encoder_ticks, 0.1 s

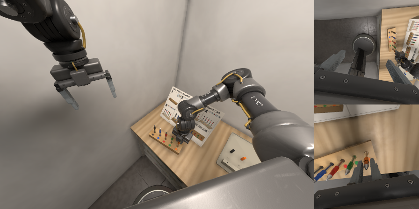R joints 85 32 -125 119 -58 -21 -135, 387 -238 121, 0 0 -100, -80 -60 0, 19. L joints 138 18 -110 109 -69 47 -164, 431 119 542, -8 -2 -100, 25 -97 0, 110. Torso joints 890. Base. Camera 128 -20 787, 67 -17 -72, -24 -97 0
3016,2409,626,3397,1390,1812,517,19,3620,2247,801,3287,1260,2579,183,110,890,0,0,2048

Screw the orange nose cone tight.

3016,2409,626,3397,1390,1812,519,10,3620,2248,801,3287,1260,2579,183,110,890,0,0,2048
